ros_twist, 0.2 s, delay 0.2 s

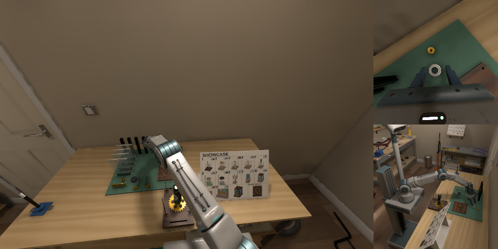R 746 286 67, 44 -24 -87, -48 -88 0, 50. Base. Camera 12 143 811, 83 -7 -55, -9 -100 0

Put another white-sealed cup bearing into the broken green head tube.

twist: {linear: {x: 0.027, y: 0.002, z: -0.142}, angular: {x: 0.00, y: 0.00, z: 0.00}}
gripper: {position: 0.050}
cmd_vel: {linear: {x: 0.000, y: 0.000}, angular: {z: 0.00}}
